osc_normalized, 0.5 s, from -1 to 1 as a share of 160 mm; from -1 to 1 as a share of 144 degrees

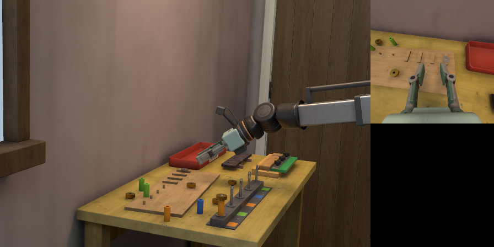R 947 -85 848, 79 19 -57, 24 -97 0, 36. Camera 415 1450 1220, 35 -92 -17, -93 -37 4

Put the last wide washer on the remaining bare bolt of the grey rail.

[0.250, -0.126, -0.103, 0.000, 0.000, 0.000, 0.25]
